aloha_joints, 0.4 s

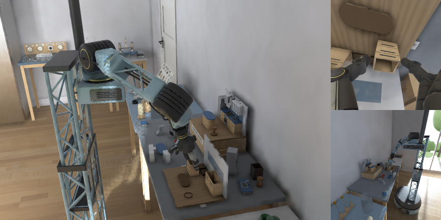R joints 54 97 42 128 -148 55 -12, 490 24 81, 26 10 -96, -35 94 0, 72, tips 0 -48 176, 30 124 157, 0 47 178, -30 124 157. Torso joints 896. Base. Camera 301 -1463 1046, 3 92 -40, 100 -5 -3
[0.949, 1.688, 0.731, 2.234, -2.584, 0.952, -0.214, 0.47, 0.000, -0.048, 0.176, 0.030, 0.124, 0.157, 0.000, 0.047, 0.178, -0.030, 0.124, 0.157, 0.896, 0.000, 0.000, 0.000]

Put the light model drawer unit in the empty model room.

[0.949, 1.686, 0.732, 2.237, -2.583, 0.952, -0.213, 0.41, 0.000, -0.043, 0.176, 0.030, 0.124, 0.157, 0.000, 0.042, 0.178, -0.030, 0.124, 0.157, 0.895, 0.000, 0.000, 0.000]
